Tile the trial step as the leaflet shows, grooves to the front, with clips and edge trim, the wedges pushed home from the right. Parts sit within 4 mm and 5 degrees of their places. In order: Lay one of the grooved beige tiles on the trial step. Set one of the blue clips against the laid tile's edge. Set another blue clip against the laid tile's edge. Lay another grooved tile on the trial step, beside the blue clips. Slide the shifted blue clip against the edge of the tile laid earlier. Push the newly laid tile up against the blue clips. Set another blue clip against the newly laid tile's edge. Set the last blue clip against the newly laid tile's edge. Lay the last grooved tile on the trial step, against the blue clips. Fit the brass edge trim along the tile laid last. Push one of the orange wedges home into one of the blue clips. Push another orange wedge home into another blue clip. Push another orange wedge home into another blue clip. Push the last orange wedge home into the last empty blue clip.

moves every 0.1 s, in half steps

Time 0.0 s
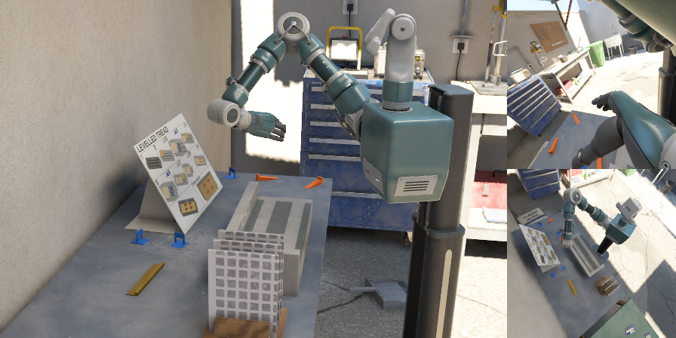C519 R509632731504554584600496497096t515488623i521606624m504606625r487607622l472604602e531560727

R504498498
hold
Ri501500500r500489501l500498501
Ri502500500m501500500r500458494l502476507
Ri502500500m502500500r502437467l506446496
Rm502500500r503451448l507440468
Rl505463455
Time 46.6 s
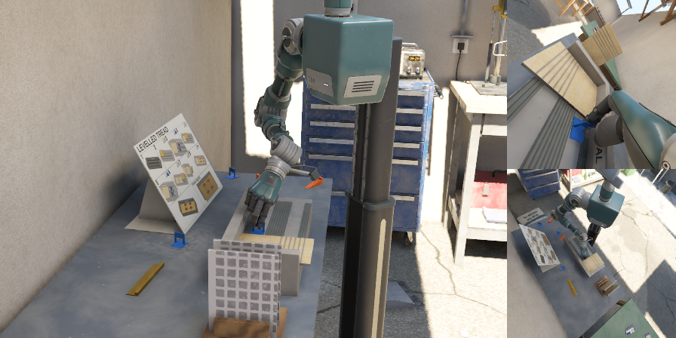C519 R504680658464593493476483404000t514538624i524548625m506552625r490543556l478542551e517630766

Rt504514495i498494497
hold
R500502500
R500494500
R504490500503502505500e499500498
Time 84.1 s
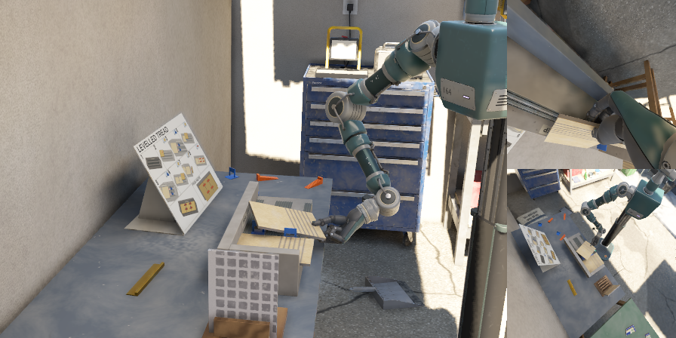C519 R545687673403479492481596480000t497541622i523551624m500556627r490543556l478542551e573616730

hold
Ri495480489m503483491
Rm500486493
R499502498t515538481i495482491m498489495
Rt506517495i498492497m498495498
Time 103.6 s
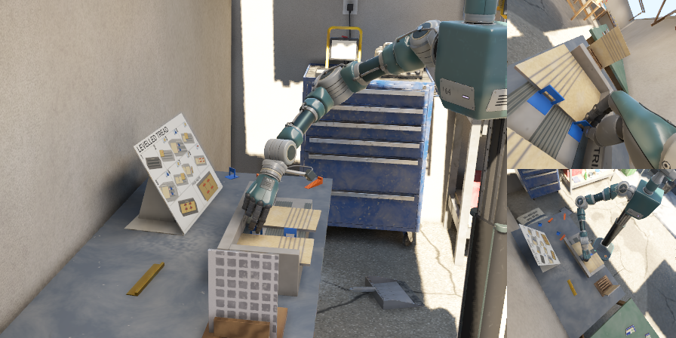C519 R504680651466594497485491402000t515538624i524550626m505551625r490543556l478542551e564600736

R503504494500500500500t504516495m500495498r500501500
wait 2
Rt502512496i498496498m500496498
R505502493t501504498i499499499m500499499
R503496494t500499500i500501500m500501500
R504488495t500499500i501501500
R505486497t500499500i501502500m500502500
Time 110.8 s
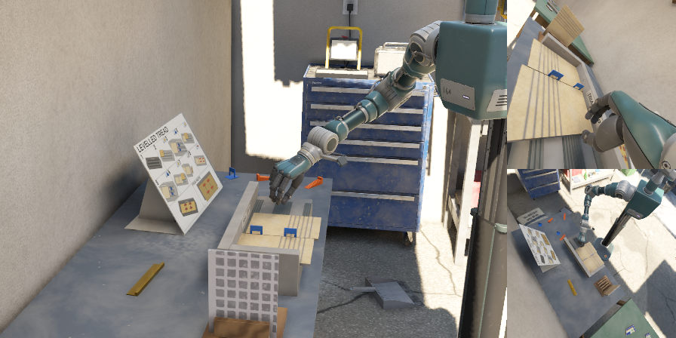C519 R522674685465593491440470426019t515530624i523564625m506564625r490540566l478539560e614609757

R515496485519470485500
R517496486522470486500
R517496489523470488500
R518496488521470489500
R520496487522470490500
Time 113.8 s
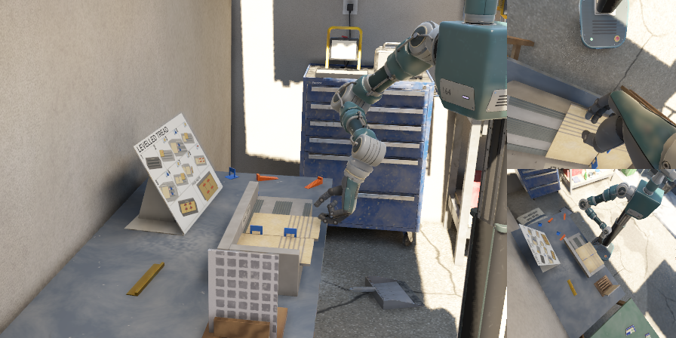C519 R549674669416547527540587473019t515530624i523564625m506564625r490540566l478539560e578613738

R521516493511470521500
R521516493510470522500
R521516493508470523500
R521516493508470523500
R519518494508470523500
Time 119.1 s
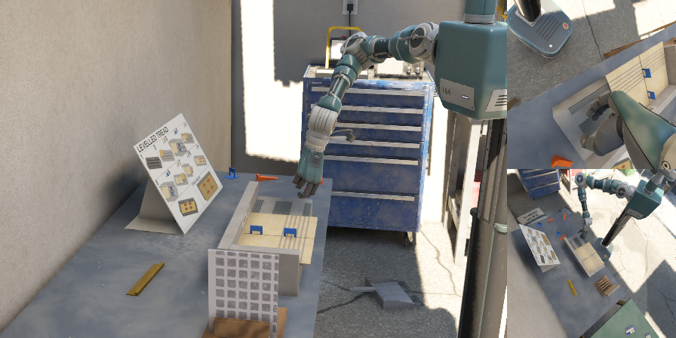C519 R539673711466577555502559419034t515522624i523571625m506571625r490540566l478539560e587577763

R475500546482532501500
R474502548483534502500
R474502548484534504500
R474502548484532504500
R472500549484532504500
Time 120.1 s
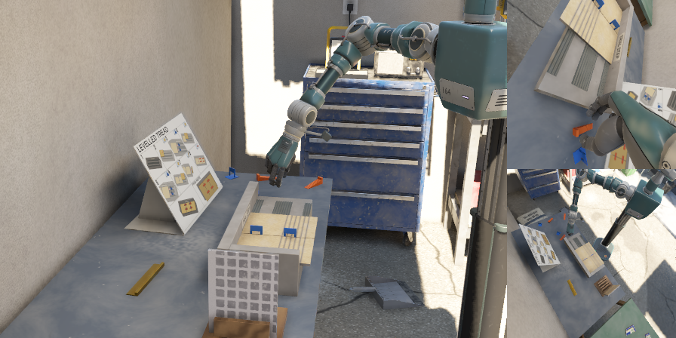C519 R525676737489590542449531420034t515522624i523571625m506571625r490540566l478539560e591566766

R468522554486534512500
R469524553489532513500
R469522553489532513500
R468522554490534515500
R468522554490534515500
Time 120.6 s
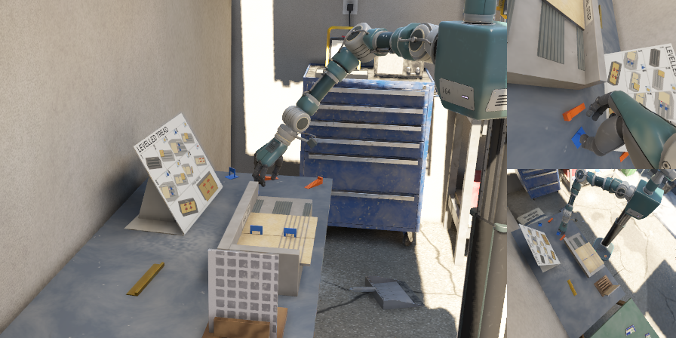C519 R514683754491594533422513439034t515522624i523571625m506571625r490540566l478539560e590572765

R469522553491532514500
R469520548492530515500
R479518536495524512500
R488512525498516508500
R497504511500508504500
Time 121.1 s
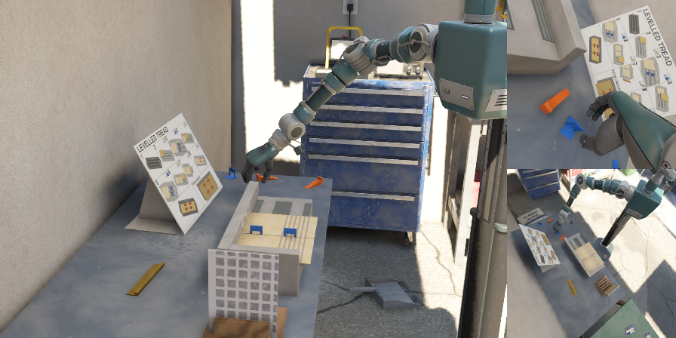C519 R507688765489595528409501458034t515522624i523571625m506571625r490540566l478539560e590582763

R502500499
hold
hold
hold
hold
R510510493t500505500i500496500m500496500
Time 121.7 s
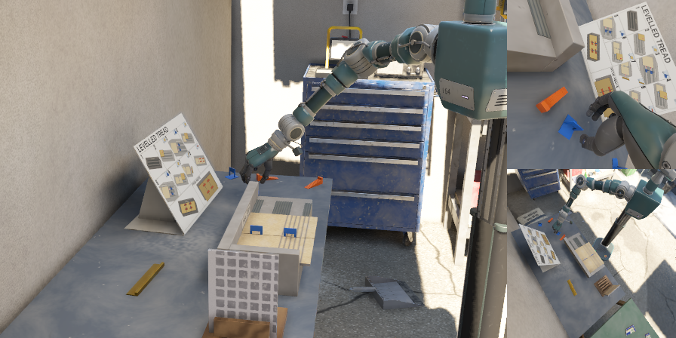C519 R506689766488595529408500460034t515522624i523571625m506571625r490540566l478539560e590583763

R511524492503498501500
R509528491t499505500i500496500m500496500
R508524493t499504500i500496500m500496500
R508518493t500504500i500496500m500496500
R506510494t500504500i500496500m500496500
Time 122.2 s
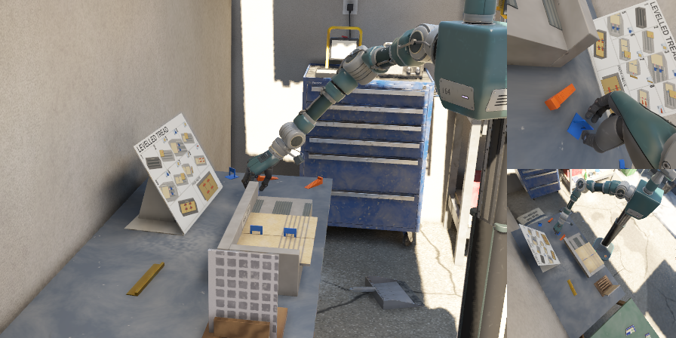C519 R506696766488595530409501459020t515529624i523565625m506564625r490540566l478539560e590588761

R506502494t500504500i500496500m500496500
Rt500504500i500496500m500496500
Rt500504500i500496500m500496500
Rt500504500i500496500m500495500
Rt500504500i500496500m500495500
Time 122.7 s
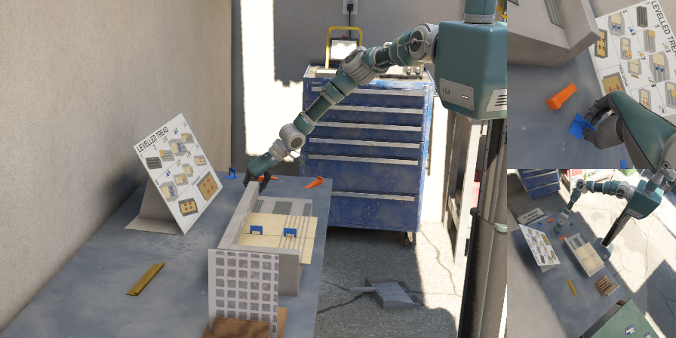C519 R506697766488595530409501459009t515534624i523559625m506559625r490540566l478539560e589589761

Rt500504500i500495500m500495500
Rt500504500i500495500m500495500
Rt500504500i500495500m500496500
Rt500501500i500499500m500500499
Rt500507497i499498498m500498498r500501499l500500499
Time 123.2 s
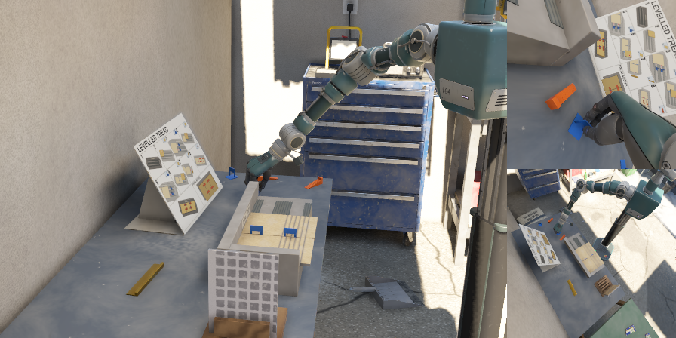C519 R506697766488595530409501459000t515538625i524553626m506553626r490540566l478539560e589589761

R506488494t501512495i499496497m500496497r500500497l501500497
R506470494t501514494i499494497m500494497
R511452487504496498500t501513495r500500497l501501497
R516438475507492496500t501512496r500500497l501500497
R518432463512488496500r500500497l500500498
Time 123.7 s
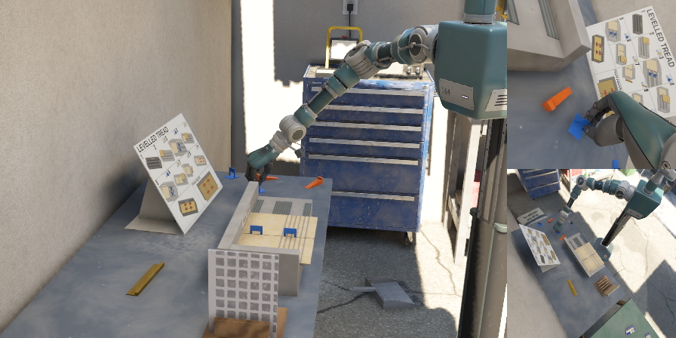C519 R507688765488594532410503457000t515540624i524553625m507553625r490540561l479540556e593583764

R522442447515480494500m499494497r500500497l500500498
R525454437520474491500
R525460432521472489500r500501498l500501498
R526462431518472488500
R525462428517470489500
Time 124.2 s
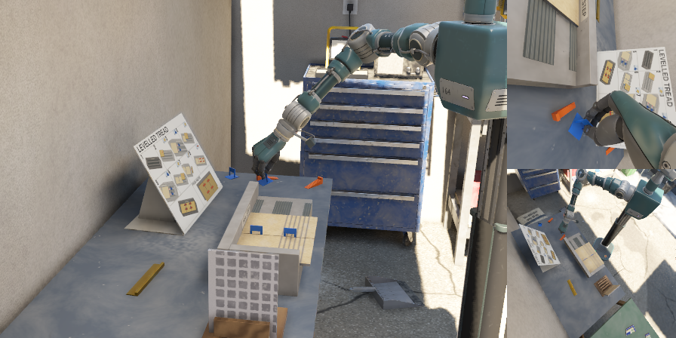C519 R512675749487588545422519440000t515540624i524553625m506553625r491540558l479540553e593571766

R523460424512466489500r499501499l500501498
R521458421506464490500
R517462418501466493500
R514474417495466496500t502512496r500501499
R511488419490466499500
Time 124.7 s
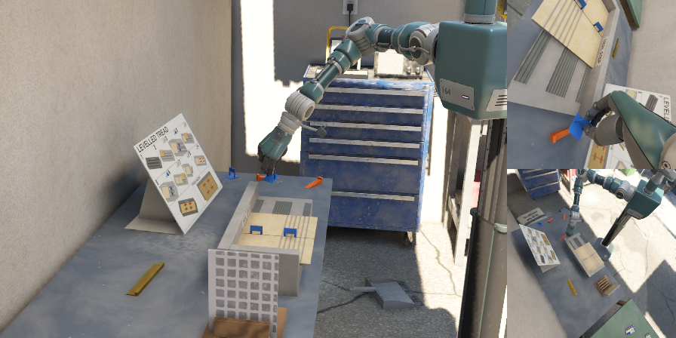C519 R516666728478587544447527420000t515540624i524553625m506553625r490542557l478541551e591567766

R506500426483468502500
R501508431480470504500
R500512436477472508500
R499510439475472509500
R496510443476474511500
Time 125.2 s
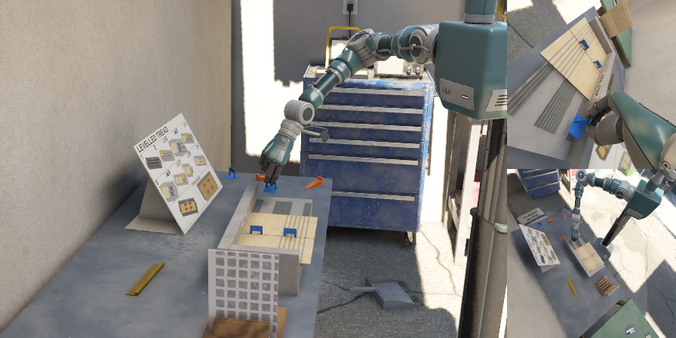C519 R516668709466592519472509404000t516540624i524553625m506553625r490542556l478541551e592576765

R496512446477476512500
R494514451477480512500
R494518460482484512500e516566484
R497528474489488508500e516562482
R501532486
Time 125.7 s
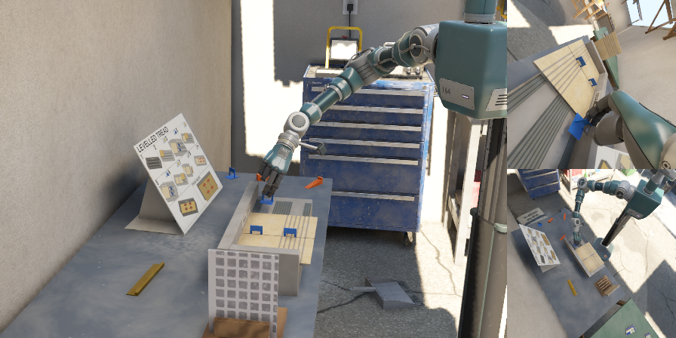C519 R514672697456590496488490401000t516540624i524553625m506553625r490542556l478541551e595591762

R502520492498498501500
hold
hold
hold
hold
R498508496502500504500
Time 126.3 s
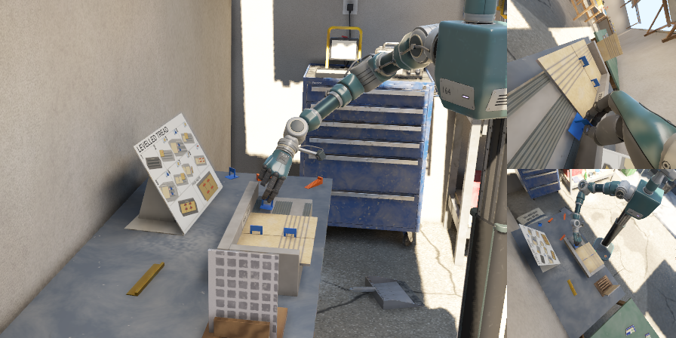C519 R513676696456589494490488401000t516540624i524553625m506553625r490542556l478541551e595594761

R497518495503498505500
R499518494
R500512496501500502500
hold
R504500498501500497500
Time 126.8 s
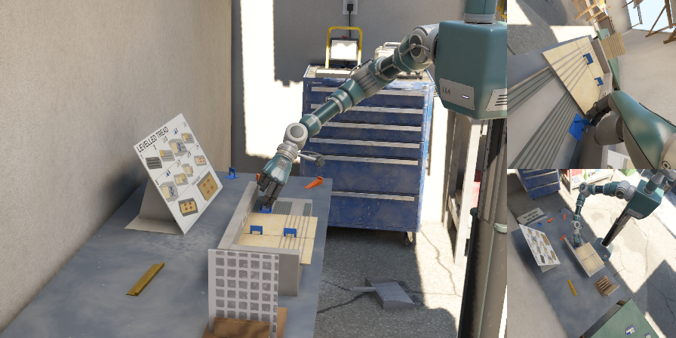C519 R512680695454588495491489401000t516541624i524553625m506553625r490542556l478541551e596599759

R502500499500500491500
R499500498498500488500
R499502498498500488500
R499504498498500488500
R501502497
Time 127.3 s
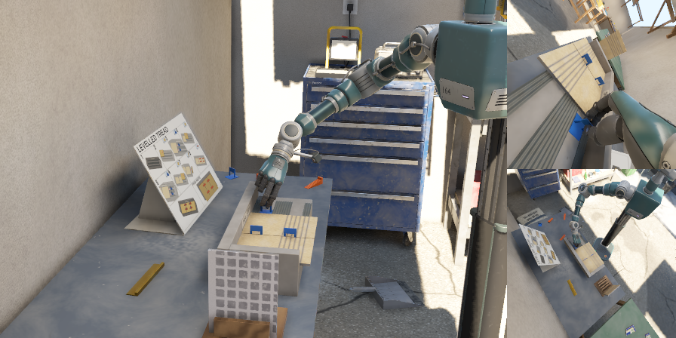C519 R512680695462592494490489401000t515541624i524553625m506553625r490542556l478541551e593599757

hold
hold
R502502495
R501504488
R498504480
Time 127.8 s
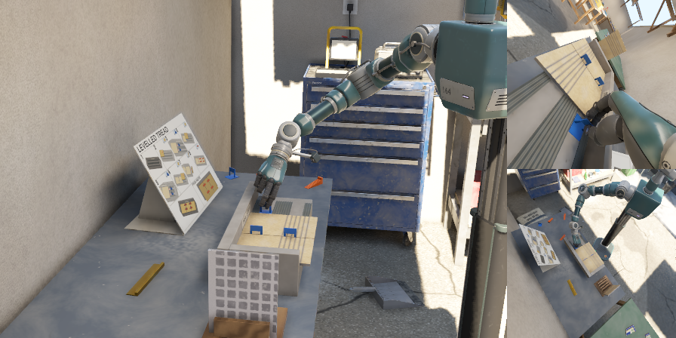C519 R512680694464593493489489401000t515541624i524553625m506553625r490542556l478541551e592600757

R499502473
R499502473
R499502473
R500502479
R501504486
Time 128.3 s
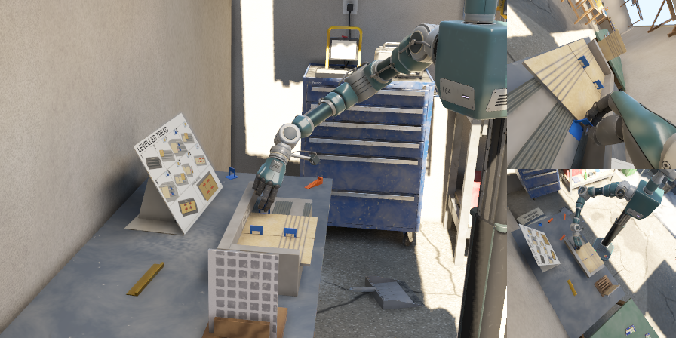C519 R510680688464593493489489401000t515541624i524553625m506553625r490542556l478541551e590601755

R502504492
hold
hold
R504502495t501506498i499497499m500497499
R503502494t501500500i500500501m500499500
R504494495t500499500i500501500m500501500
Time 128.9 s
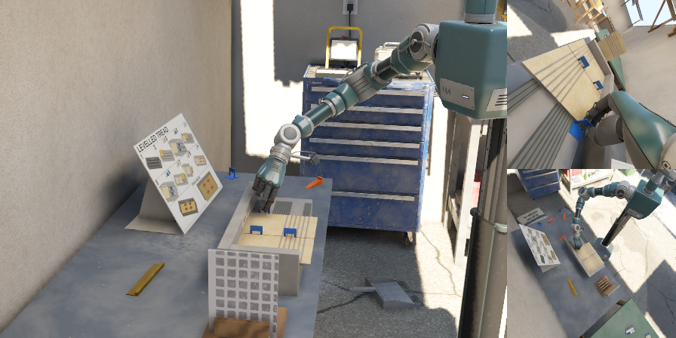C519 R510680688464593494489489401000t515539624i524554625m506553625r490542556l478541551e590602755

R504486498t500499500i500502500m500502500
Rt500499499i500503499m500503499
R504492498500500500500t500498500i500503500m500503500
Rt500493500i500507500m500507500r500500503l500500502
Rm500507501r500499504l500499503
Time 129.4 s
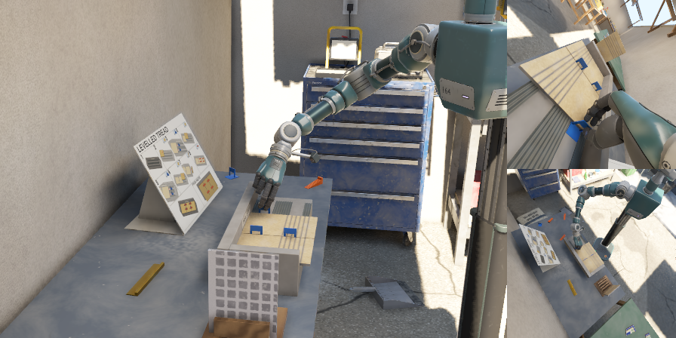C519 R511678688464593493489489401011t515534624i524560625m506560625r490542558l478541552e590600755

R502500499i500505500r500497504l501498506
Rr500499505
R503488501t500495500i500505500m500505500r500500504l500500503
R501466502t500491500i500509500m500508500r500501503l500500502
R491450514502506499500m500507500r500500502l500500502
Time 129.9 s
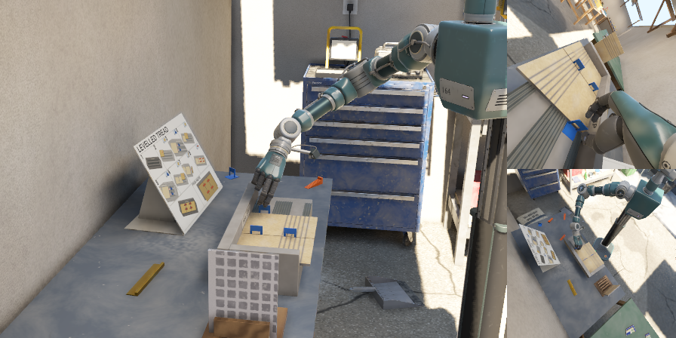C519 R510674689464593494489489401029t515525624i524569625m506569625r490540564l478540558e590598757

R478444530504514498500r500500502
R471452539504516498500
R476464531504512498500
R487478518502508499500
R495490507
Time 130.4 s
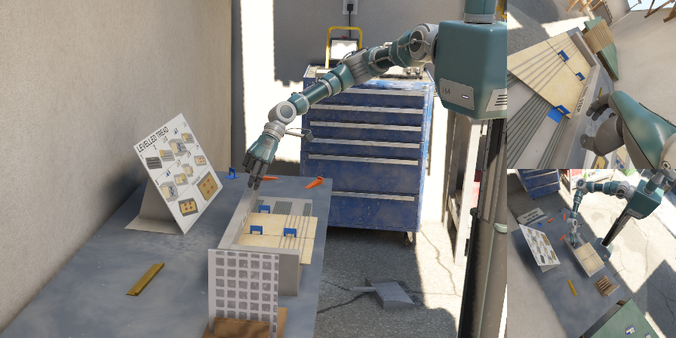C519 R504665697465594500478492403034t515522624i524572625m506571625r490540566l478540559e588589760

hold
hold
hold
B501498498
B503493494
B507486488
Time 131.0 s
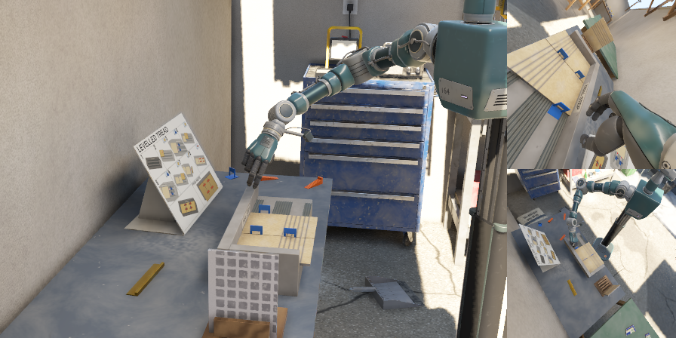C519 R504665699465594501477492403034t515522624i524572625m506571625r490540566l478540559e588589761

B511479482
B514472476
B516466471
B518461466
B520458463
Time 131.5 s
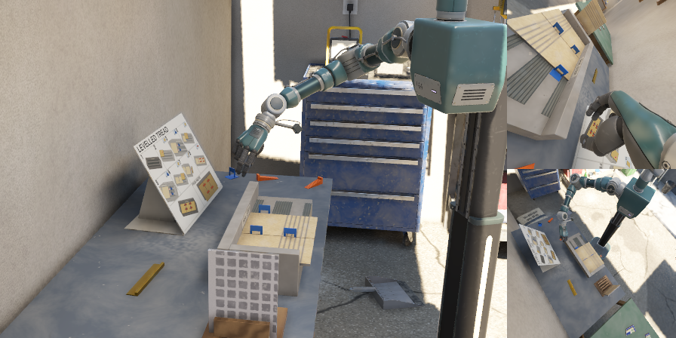C519 R495665729465594504467492406034t515522624i524572625m506571625r490540566l478540559e587589779

B521456462
B521455462
B521456462
B520457462
B519460464
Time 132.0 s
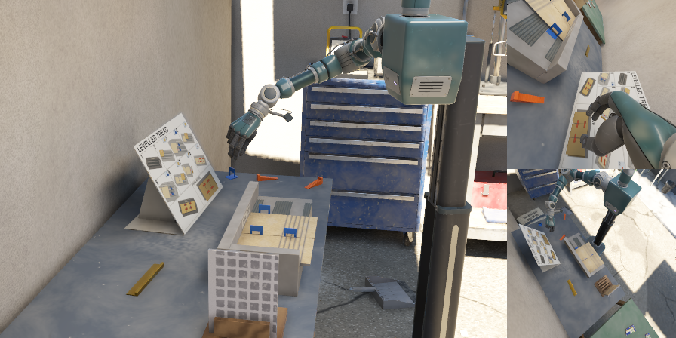C519 R490665770466594509454492412034t515522624i524572625m506571625r490540566l478540559e588589807

B517464468
B515469473
B512474478
B509481484
B506489490
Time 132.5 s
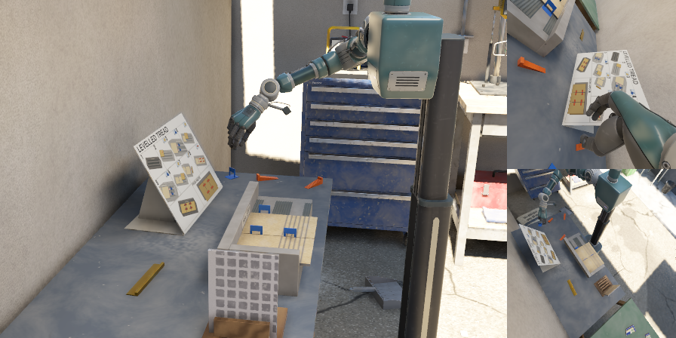C519 R490665794467594512446492416034t515522624i524572625m506571625r490540566l478540559e591589825

hold
hold
hold
hold
hold
